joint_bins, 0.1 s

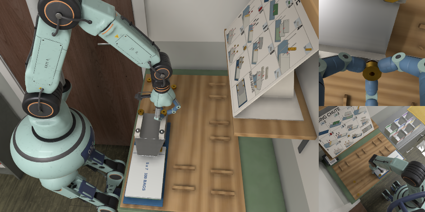R joints -12 15 121 -3 36 -56, 379 85 101, 0 0 -100, 33 94 0, 20, tips 0 -18 133, 16 9 132, -16 9 132. Torso joints 271. Base. Camera 482 -573 932, -12 64 -76, 99 11 -6

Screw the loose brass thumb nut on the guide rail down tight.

128 128 128 129 128 171 9 128 128 128 128 128 128 128 128 128 128 128 128 128
